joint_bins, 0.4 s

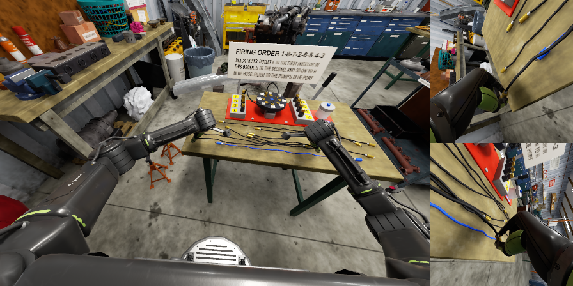R joints 33 43 -29 98 5 -94 30, 523 -429 72, -13 -49 -86, 94 -35 5, 2, tips 14 34 124, 16 57 126, 7 45 63, -10 43 56, -22 42 51. L joints 63 19 -72 86 24 -98 46, 561 131 59, -8 45 -89, -100 0 9, 2, tips 15 -34 124, 17 -57 126, 6 -45 62, -11 -43 56, -22 -42 51. Torso joints 454. Base. Head 3 49. Camera 101 3 569, 65 4 -76, 6 -100 0

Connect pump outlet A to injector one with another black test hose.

135 123 144 123 146 125 131 0 128 128 128 128 128 128 128 128 128 128 128 128 128 128 128 132 123 159 99 162 120 129 0 128 128 128 128 128 128 128 128 128 128 128 128 128 128 128 128 128 128 128 128 128
